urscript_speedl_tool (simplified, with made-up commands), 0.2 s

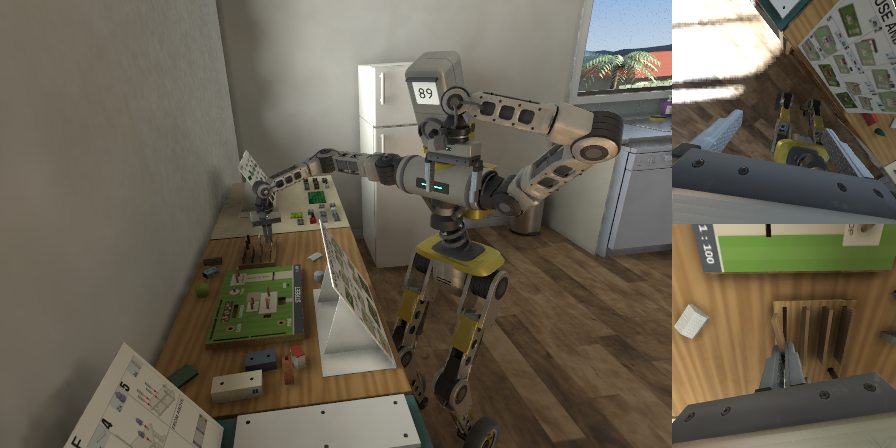R -305 666 1453, 0 100 0, -95 0 -31, 5. L 256 316 913, 0 100 0, -66 0 75, 110. Base. Camera 1540, -2 39 92, 100 5 0

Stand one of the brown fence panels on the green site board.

right: speedl(in_tool([0.010, -0.017, -0.081, -0.01, 0.00, -0.68]), a=5)
right: rq_move(255)
left: speedl(in_tool([0.000, 0.000, 0.000, 0.00, 0.00, 0.00]), a=5)
left: rq_move(0)
set_base([0.000, 0.000, 0.00])
